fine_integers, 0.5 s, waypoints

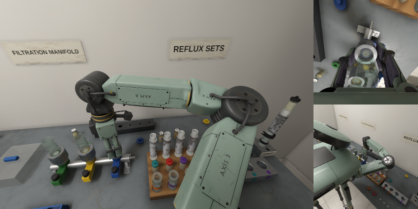R 545 130 971, 0 0 -100, -94 -33 0, 51. Base. Camera 245 -7 1354, 83 -7 -55, -8 -100 0
54537,13024,97078,-25590,18207,14,5054,0,0,0

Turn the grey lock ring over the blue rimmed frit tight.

54497,12988,97121,-24514,19632,13,6074,4,-26,1
